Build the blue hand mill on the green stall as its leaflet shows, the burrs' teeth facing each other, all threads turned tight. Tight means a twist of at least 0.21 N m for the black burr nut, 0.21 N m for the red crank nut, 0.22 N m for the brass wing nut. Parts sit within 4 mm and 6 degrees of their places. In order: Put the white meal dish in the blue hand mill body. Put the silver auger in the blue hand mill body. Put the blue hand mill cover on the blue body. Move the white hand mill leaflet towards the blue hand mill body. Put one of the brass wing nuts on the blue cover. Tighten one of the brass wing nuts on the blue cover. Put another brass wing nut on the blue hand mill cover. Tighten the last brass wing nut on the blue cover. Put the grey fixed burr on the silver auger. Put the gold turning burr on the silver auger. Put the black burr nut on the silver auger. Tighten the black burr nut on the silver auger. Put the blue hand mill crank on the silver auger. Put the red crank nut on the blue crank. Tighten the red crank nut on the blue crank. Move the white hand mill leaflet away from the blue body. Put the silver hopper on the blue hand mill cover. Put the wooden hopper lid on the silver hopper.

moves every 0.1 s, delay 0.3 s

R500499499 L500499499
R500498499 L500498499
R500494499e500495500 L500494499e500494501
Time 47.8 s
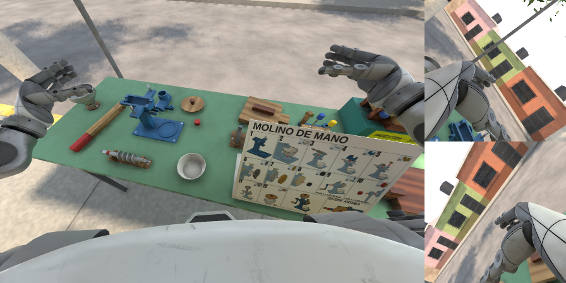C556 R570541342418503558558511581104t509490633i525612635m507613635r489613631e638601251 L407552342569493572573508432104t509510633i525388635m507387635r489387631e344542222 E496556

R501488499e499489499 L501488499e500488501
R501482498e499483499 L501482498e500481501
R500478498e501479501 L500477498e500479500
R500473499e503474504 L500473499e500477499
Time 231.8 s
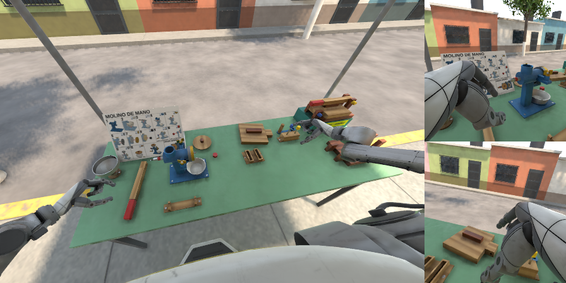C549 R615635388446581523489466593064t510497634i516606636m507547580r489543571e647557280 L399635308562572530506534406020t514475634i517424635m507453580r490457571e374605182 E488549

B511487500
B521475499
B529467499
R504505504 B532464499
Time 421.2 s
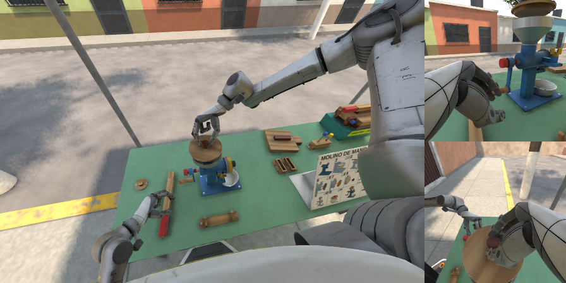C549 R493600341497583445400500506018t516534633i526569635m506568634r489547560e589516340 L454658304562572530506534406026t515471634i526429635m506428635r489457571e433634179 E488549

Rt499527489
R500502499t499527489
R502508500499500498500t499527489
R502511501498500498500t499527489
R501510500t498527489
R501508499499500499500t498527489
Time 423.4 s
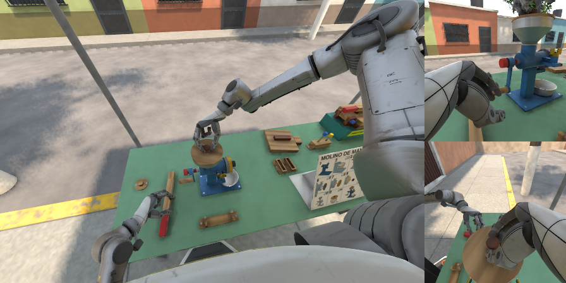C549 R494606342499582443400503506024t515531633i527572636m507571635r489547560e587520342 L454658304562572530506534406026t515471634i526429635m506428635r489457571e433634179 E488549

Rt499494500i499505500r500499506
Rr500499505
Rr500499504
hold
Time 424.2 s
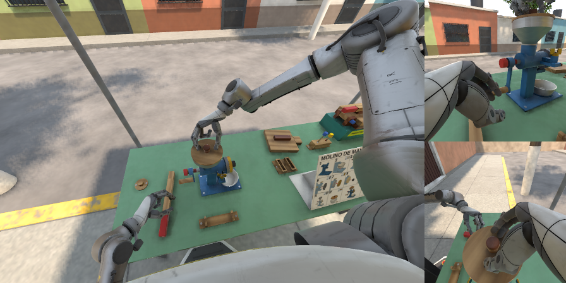C549 R494606342499582443400503506050t513518634i525584636m507584635r489544571e587519342 L454658304562572530506534406026t515471634i526429635m506428635r489457571e433634179 E488549

R524466495500501500500
R537470490500502501500
R546482486500505502500
R551500486501509503500e556510466
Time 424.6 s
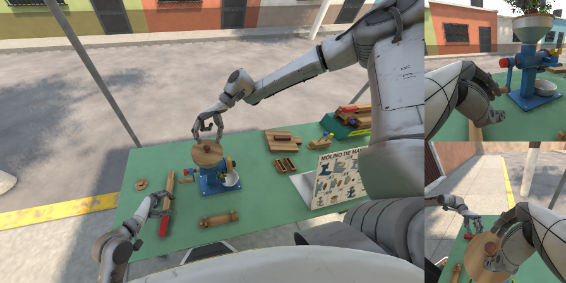C549 R499593343498583444400503507050t513518634i525584636m507584635r489544571e593511337 L454658304562572530506534406026t515471634i526429635m506428635r489457571e433634179 E488549

R551518487501512504500
R547530488501514505500
R542537489502515505500
R538541489502517505500
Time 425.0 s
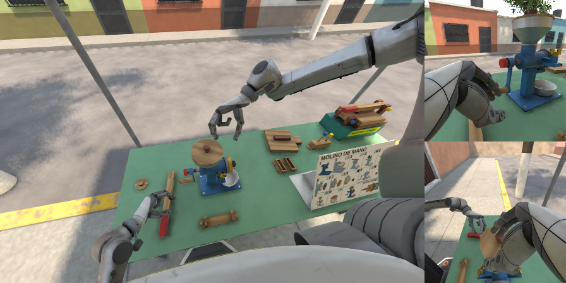C549 R516591339490583446401499516050t513518634i525584636m507584635r489544571e615513323 L454658304562572530506534406026t515471634i526429635m506428635r489457571e433634179 E488549

R535542489502518505500
R534543489503518506500
R532541490503518506500
R529538491503518506500
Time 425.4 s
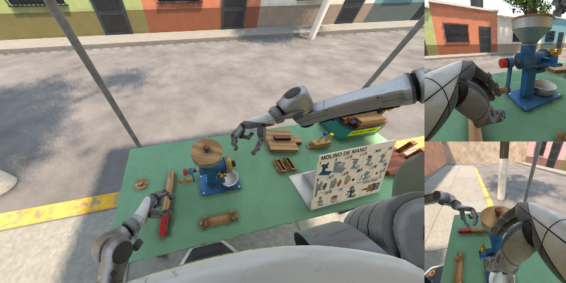C549 R535609334468583453410489542050t513518634i525584636m507584635r489544571e632525307 L454658304562572530506534406026t515471634i526429635m506428635r489457571e432634179 E488549

R526535491503518505500
R524533491503518505500
R523531491503517505500
R523531491503518505500
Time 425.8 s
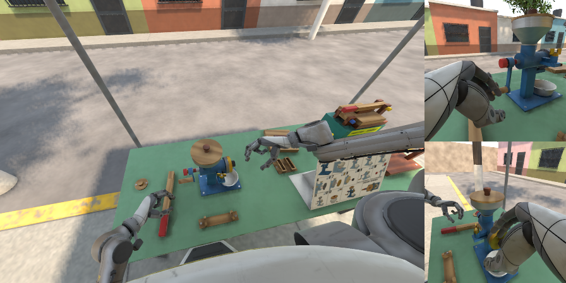C549 R547626332451580467425480563050t513518634i525584636m507584635r489544571e642536292 L453658305562572530506534406026t515471634i526429635m506428635r489457571e432634179 E488549

R526533490504521507500e508515482
R528533490504524507500
R524527493504522506500
R517518494503516504500
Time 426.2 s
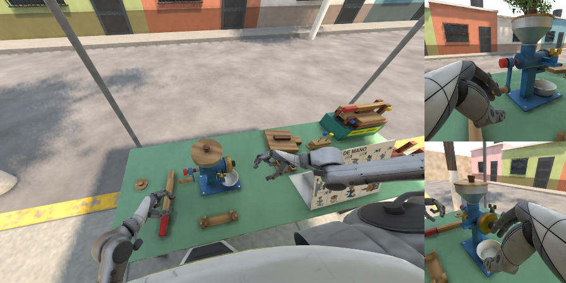C549 R557639328437576485447472580050t513518634i525584636m507584635r489544571e647543283 L453658305562572530506534406026t515471634i526429635m506428635r489457571e432634180 E488549

R508508497
hold
R498499501500501500500
R499499500
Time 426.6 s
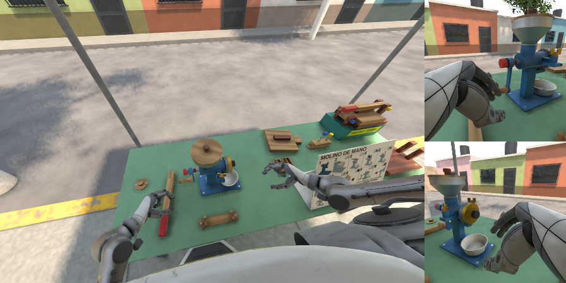C549 R565648327431572503468466588050t513518634i525584636m507584635r489544571e648548280 L453657305562572530506534406026t515471634i526429635m506428635r489457571e432634180 E488549

hold
L499499501t500501500i500498500m500498500
L498500511496498499500t499505500i500494500m500495500e493505513
L496502524492497498500t499508500i500491500m500491500e492512528
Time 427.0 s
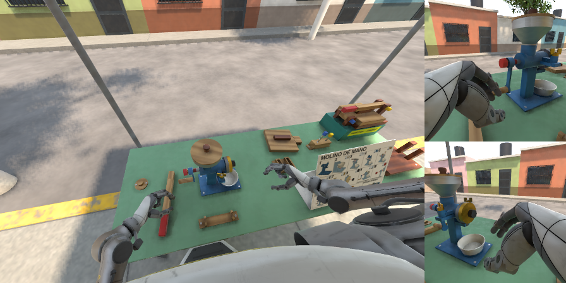C549 R565648327431572504469466589050t513518634i525584636m507584635r489544571e648548280 L453658305562572530506534406026t515471634i526429635m506428635r489457571e432634180 E488549

L495503534489496497500t498510500i500490500m500490500e490516541
L494504540488495497500e491517548
L494504542487494497500e486515551
R499499499 L495504541487494498500e485512552
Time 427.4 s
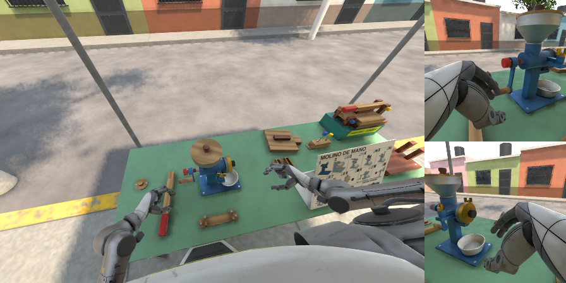C549 R565648327431572504469466589050t513518634i525584636m507584635r489544571e648548280 L453658312563573526509527404039t514477634i526421635m506422635r489457571e429638191 E488549

L498506537488495498500e484507547
L502509531491496498500e490504539
L507513519495498499500e501503523
L512516508498499500500e503502509
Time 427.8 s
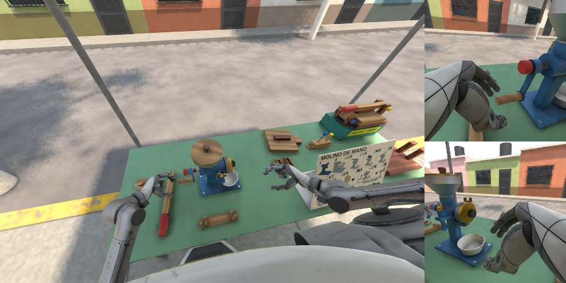C549 R565648327431572504469466589050t513518634i525584636m507584635r489544571e648548280 L451661330565574516518505402049t513482634i526416635m506416635r489457571e422643211 E488549

L516516501e500500501
L515516499e503500499
L511513497e508501497
L509509495e509501495
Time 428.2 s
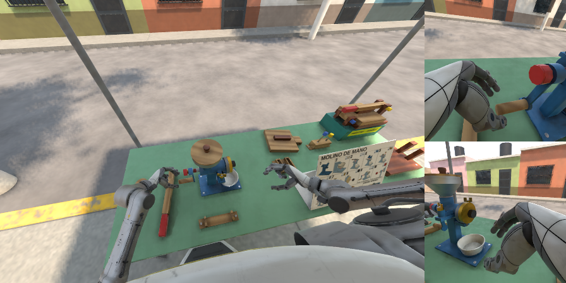C549 R565648327431572504469466589050t513518634i525584636m507584635r489544571e648548280 L456668336566574513520499402049t513482634i526416635m506416635r489457571e421644217 E488549

L505505492
L503501491
L501499490
L501499490
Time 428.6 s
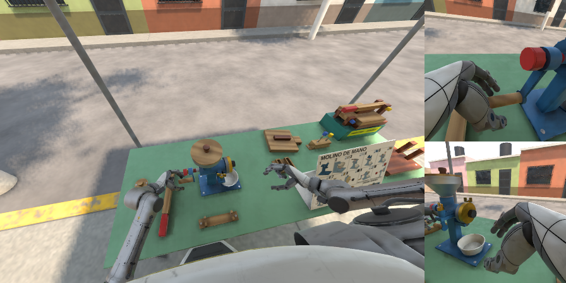C549 R565648327431572504469466589050t513518634i525584636m507584635r489544571e648548280 L460672334566574513520500402049t513482634i526416635m506416635r489457571e424644215 E488549

L500499492
L499498496
L494494500
L488488502
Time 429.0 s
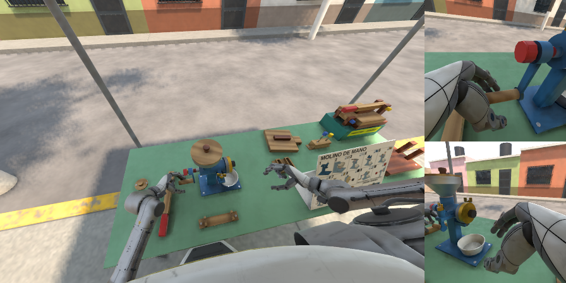C549 R565648327431572504469466589050t513518634i525584636m507584635r489544571e648548280 L461672331566574513520500402050t513482634i526416635m506416635r489457571e425644212 E488549

L482481500
L479476494501500500500
L478475481506502502500
L480476468512505503500
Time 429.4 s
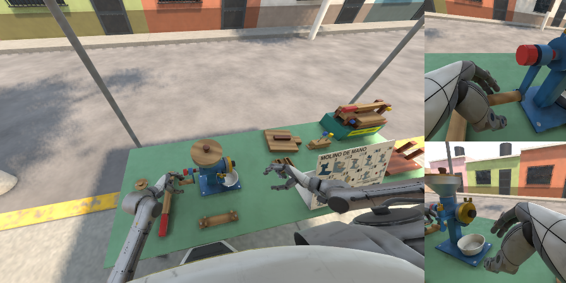C549 R565648327431572504469466589050t513518634i525584636m507584635r489544571e648548280 L456668331566574513520500402050t513482634i526416635m506416635r489457571e421643213 E488549

L483479457517507503500
L486483452520508504500
L490488459517507503500
L493492471512505502500
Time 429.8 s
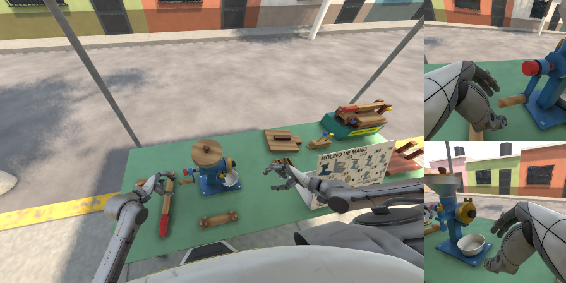C549 R565648327431572504469466589050t513518634i525584636m507584635r489544571e648548280 L449659323564575519516512402049t513482634i526416635m506416635r489457571e411637198 E488549

L496496485507503500500
hold
hold
hold
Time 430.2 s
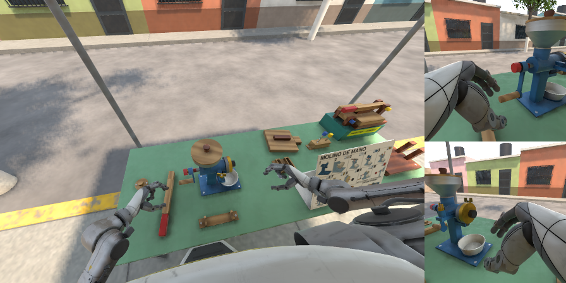C549 R565648327431572504469466589050t513518634i525584636m507584635r489544571e648548280 L445654309562573530506533406049t513482634i526416635m506416635r489457571e402627184 E488549

hold
hold
hold
hold
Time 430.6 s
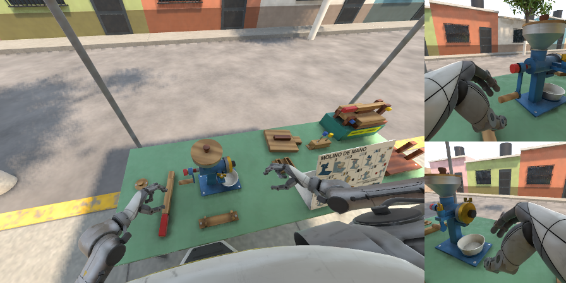C549 R565648327431572504469466589050t513518634i525584636m507584635r489544571e648548280 L445654308563572530506534406049t513482634i526416635m506416635r489457571e401627183 E488549

hold
hold
hold
hold
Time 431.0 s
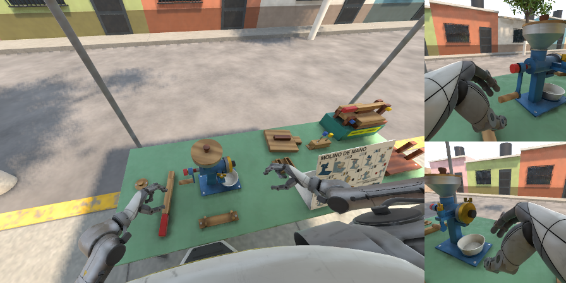C549 R565648327431572504469466589050t513518634i525584636m507584635r489544571e648548280 L445654308563572530506534406049t513482634i526416635m506416635r489457571e401627183 E488549

hold
hold
hold
hold
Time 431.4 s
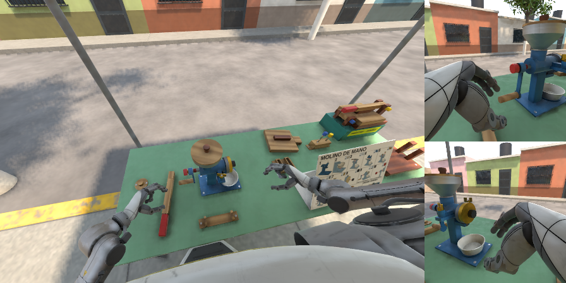C549 R565648327431572504469466589050t513518634i525584636m507584635r489544571e648548280 L445654308563572530506534406049t513482634i526416635m506416635r489457571e401627183 E488549

done
